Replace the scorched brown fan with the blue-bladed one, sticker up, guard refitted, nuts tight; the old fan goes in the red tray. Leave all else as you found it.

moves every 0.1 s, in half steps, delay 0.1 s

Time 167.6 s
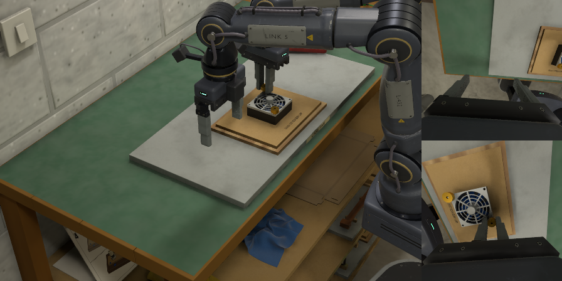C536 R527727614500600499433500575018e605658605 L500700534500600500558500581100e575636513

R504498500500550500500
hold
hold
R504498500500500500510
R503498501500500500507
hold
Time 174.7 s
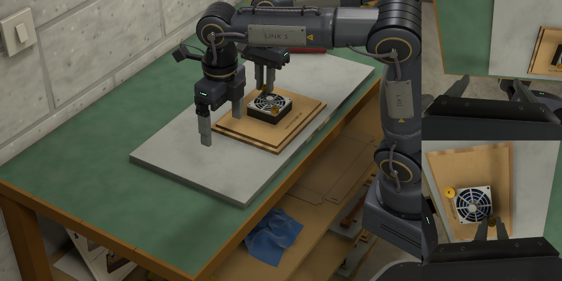C536 R528727614500600500427500568018e605658606 L500700534500600500558500581100e575636513

R503498501500570500500
hold
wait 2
R503498501500500500510
R503498501500500500507
hold
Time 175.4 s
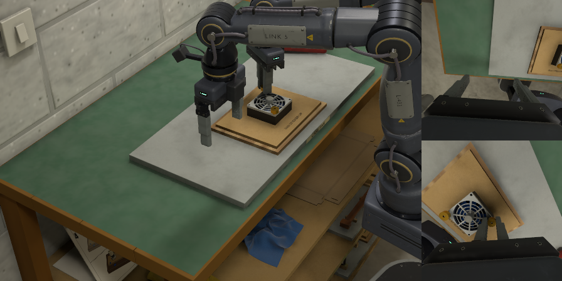C536 R528727614500600500461500592018e605658603 L500700534500600500558500581100e575636513

hold
hold
hold
R503498498500476500500
R503498498500432500500
R503498501501396502500
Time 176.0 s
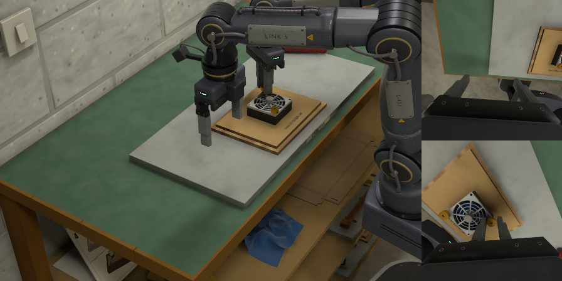C536 R528727614500600500456500590025e605658603 L500700534500600500558500581100e575636513

R504498502498384501500
R503498501500380500500
R502498499500380500500
R503498498500384500500
R503498501500384500500
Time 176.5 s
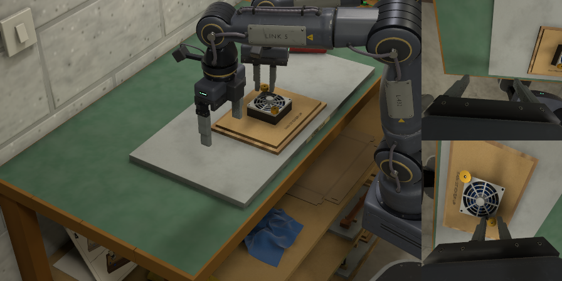C536 R528727614500600500401500511025e605658609 L500700534500600500558500581100e575636513

R503500501500384500500
R503498501500382500500
R504498500500380500500
R503498501500384500500
R502500499500384500500
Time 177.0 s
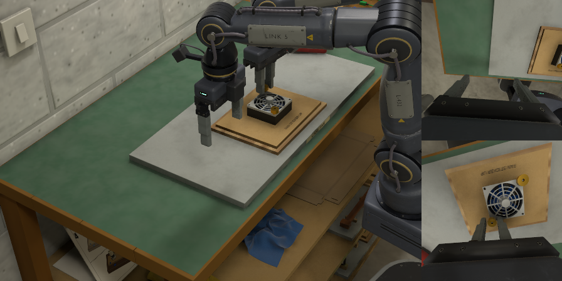C536 R528727614500600500440500420025e606658615 L500700534500600500558500581100e575636513

R503500501500384500500
R504498500500384500500
R503498501500382500500
R502498499500382500500
R502500499500384500500
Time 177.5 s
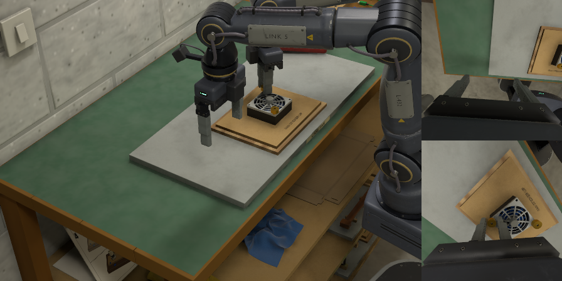C536 R528727614500600500540500408025e605660621 L500700534500600500558500581100e575636513

R504498500500384500500
R503498501500382500500
R503498501500384500500
R503500501499384503500
R503498498498408501500
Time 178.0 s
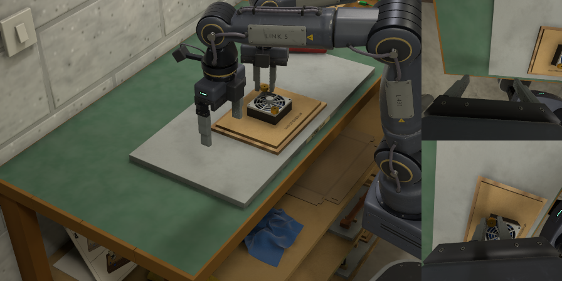C536 R528727614500600500599500488025e605662626 L500700534500600500558500581100e575636513

R503498501500452500500
R502498499500486500500
hold
hold
R503498501501500502475
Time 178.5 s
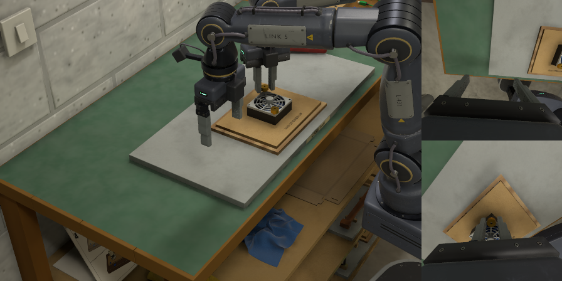C536 R528727614500600500596500529025e605663628 L500700534500600500558500581100e575636513

hold
R503498501500500500500
hold
hold
hold
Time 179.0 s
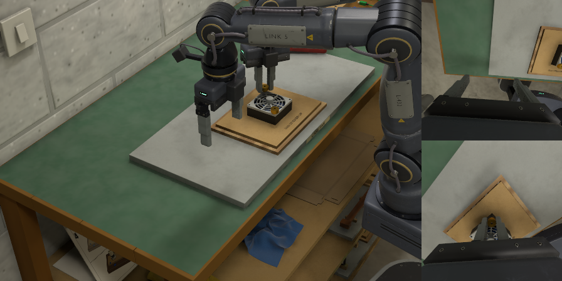C536 R527727614500600500596500529018e605663628 L500700534500600500558500581100e575636513

R503500498500524500500
R503500498500568500500
R503500498500600500500
R503500498500610500500
R503500498500614500500
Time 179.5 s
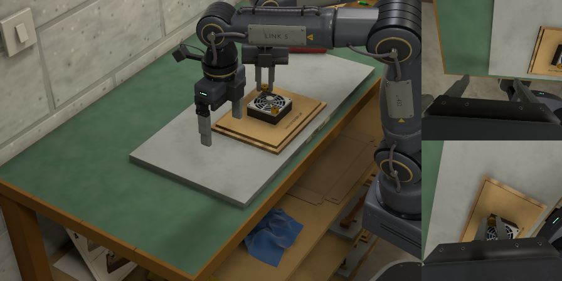C536 R528727614500600500598500480018e605662626 L500700534500600500558500581100e575636513

R503500498500616500500
R502500499500616500500
R502500499500614500500
R502500499500614500500
R502500499500614500500
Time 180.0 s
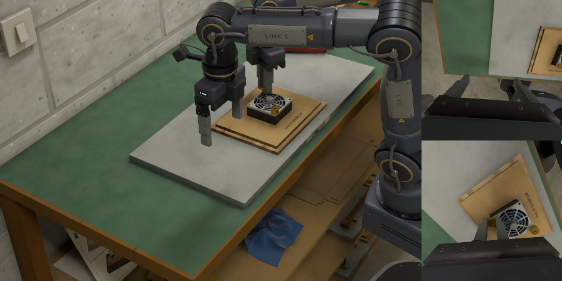C536 R528727614500600500535500406018e605660621 L500700534500600500558500581100e575636513

R503500501500614500500
R503500501500614500500
R503500501500614500500
R503500501500614500500
R503500501500614500500
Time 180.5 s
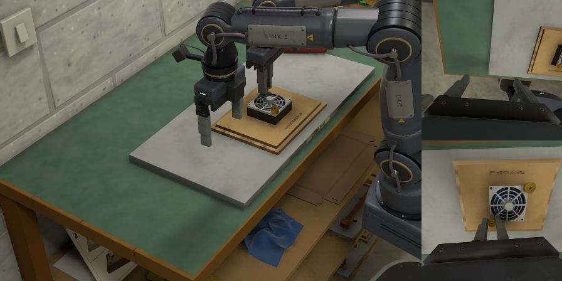C536 R528727614500600500439500421018e605658615 L500700534500600500558500581100e575636513

R503500501500616500500
R503500501500614500500
R503500501500612500500
R503500501500614500500
R503500501500614500500
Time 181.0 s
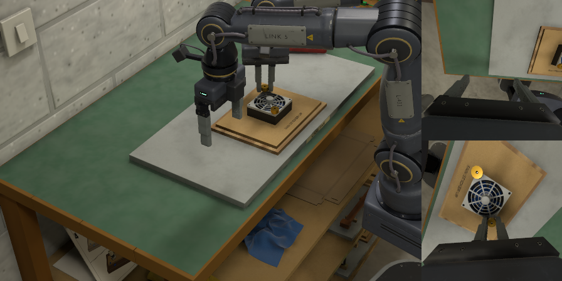C536 R528727614500600500400500509018e605658610 L500700534500600500558500581100e575636513

R503500501500604500500
R503500501500582500500
R503500501500554500500
R504500500502526499500
hold
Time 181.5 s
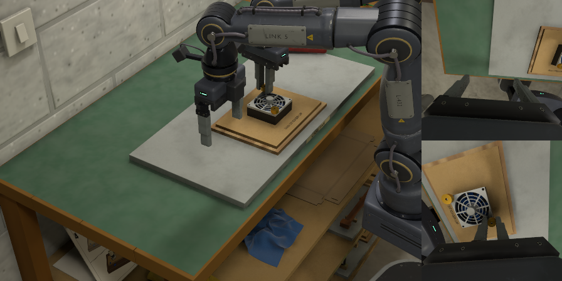C536 R527727614500600499430500572018e605658605 L500700534500600500558500581100e575636513

hold
R504500500500524500500
R504500500500544500500
R504500500500536500500
hold
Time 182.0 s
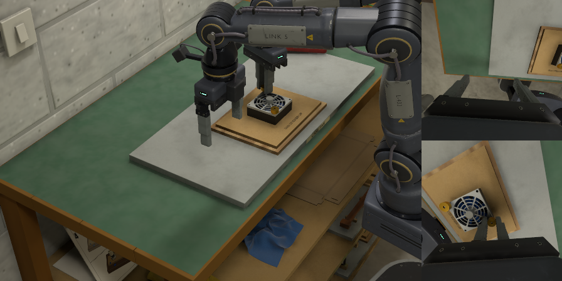C536 R528727614500600500446500584019e605658604 L500700534500600500558500581100e575636513

hold
R502498499500502500522
hold
hold
hold
hold
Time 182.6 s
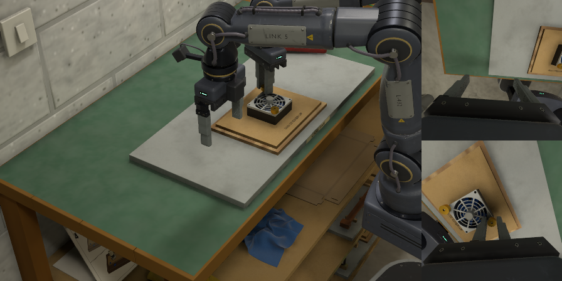C536 R528727614500600500448500586030e605658603 L500700534500600500558500581100e575636513

hold
R503496501
R503482501
R505462502
R515438505
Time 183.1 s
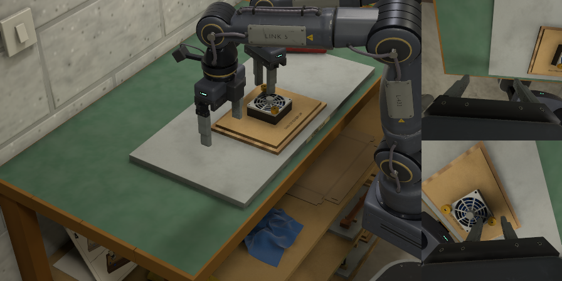C536 R528725614500600500448500586041e605658603 L500700534500600500558500581100e575636513

R529426511
R553430520
R574442529
R588456533
R595464538500500500500
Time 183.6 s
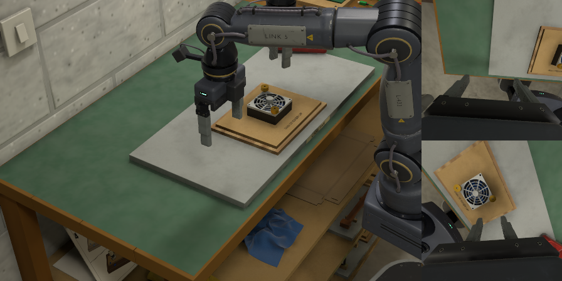C536 R539709619500600500448500586041e614649605 L500700534500600500558500581100e575636513

R595470538
R595472538
R591474535
R581476532
R562480524
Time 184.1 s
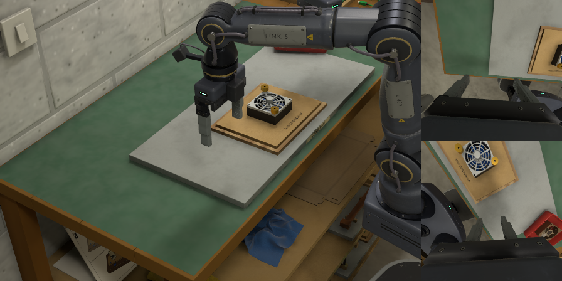C536 R562702629499600500448500586041e637637610 L500700534500600500558500581100e575636513

R544486516
R525492507
hold
hold
hold
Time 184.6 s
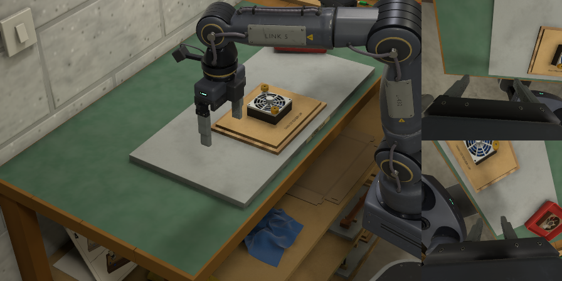C536 R570700632500600500448500586041e645634612 L500700534500600500558500581100e575636513

hold
hold
hold
hold
hold
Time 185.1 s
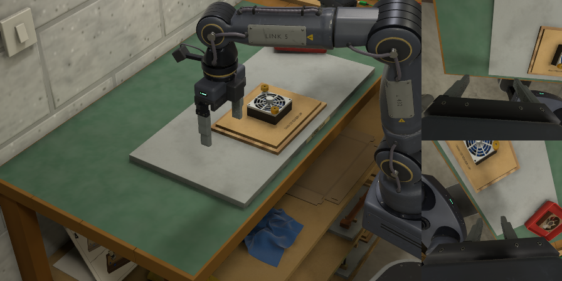C536 R570700631500600500448500586041e645634612 L500700534500600500558500581100e575636513

hold
hold
hold
hold
hold
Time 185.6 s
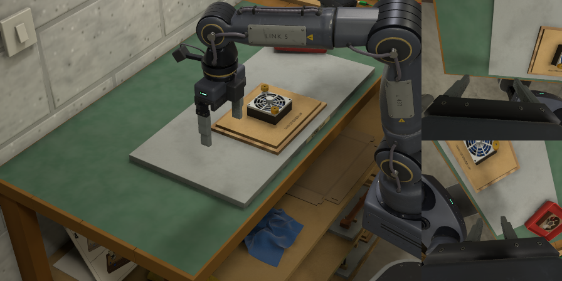C536 R570700631500600500448500586041e645634612 L500700534500600500558500581100e575636513

done
